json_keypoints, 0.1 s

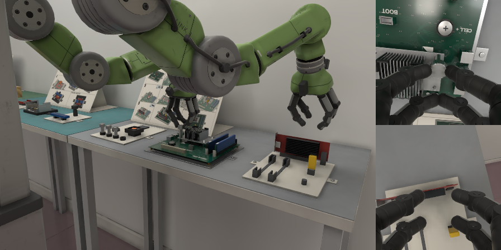R 569 -336 1020, 42 -7 -90, -17 -99 0, 30, tips 18 -23 147, 18 23 147, -18 23 147, -18 -23 147. L 530 63 956, 7 1 -100, -9 100 0, 13, tips 18 14 146, 18 -15 146, -18 -5 142, -18 6 142. Base. Camera -232 -488 1192, 79 56 -25, 58 -82 1
{"right": {"points": [518.7, -327.6, 1128.7, 573.2, -311.9, 1020.1, 564.8, -360.7, 1020.1], "thumb": [18.4, -22.6, 146.5], "index": [18.4, 22.9, 146.8], "middle": [-18.4, 23.1, 146.9], "ring": [-18.4, -23.2, 146.8]}, "left": {"points": [521.2, 62.1, 1075.8, 528.2, 79.5, 956.1, 531.1, 46.3, 956.1], "thumb": [18.2, 14.2, 146.0], "index": [18.4, -15.2, 145.7], "middle": [-18.4, -4.6, 142.3], "ring": [-18.4, 5.9, 142.4]}, "base": [0.0, 0.0, 0.000]}

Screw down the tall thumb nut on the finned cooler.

{"right": {"points": [518.4, -327.9, 1128.7, 573.0, -312.0, 1020.1, 564.6, -361.1, 1020.1], "thumb": [18.4, -23.3, 146.4], "index": [18.4, 23.6, 147.2], "middle": [-18.4, 23.5, 147.0], "ring": [-18.4, -23.6, 146.9]}, "left": {"points": [520.0, 57.3, 1076.2, 531.9, 62.9, 956.5, 523.4, 44.8, 956.5], "thumb": [18.2, -0.4, 139.9], "index": [18.4, 5.2, 136.7], "middle": [-18.4, 6.8, 137.3], "ring": [-18.4, -5.6, 137.5]}, "base": [0.1, 0.1, 0.000]}
